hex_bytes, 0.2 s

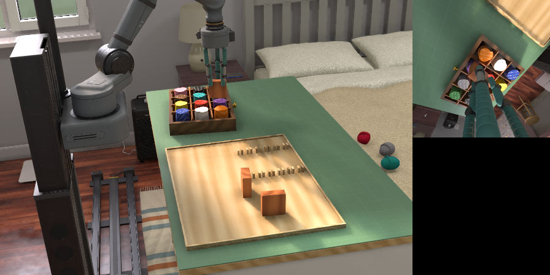R 4 695 1906, 0 100 0, -14 0 -99, 37. Base. Camera 861, -2 44 90, 100 5 0

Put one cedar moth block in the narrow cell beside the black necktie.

6DE5DF8117E980378AC31800800800
